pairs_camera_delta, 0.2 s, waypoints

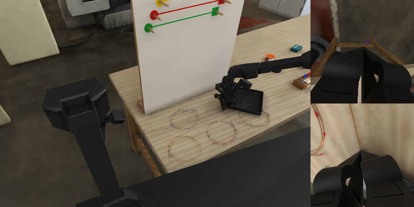R 334 25 997, 4 76 64, -38 -58 72, 0. L -225 136 825, -6 55 83, -33 -80 50, 0. Camera 1476, -5 -74 -67

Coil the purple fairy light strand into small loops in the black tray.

R: position x=+4 y=+2 z=-4 rotation rx=-0.7 ry=+0.7 rz=-1.1 | L: position x=+0 y=+0 z=+0 rotation rx=+0.1 ry=+0.0 rz=-0.1
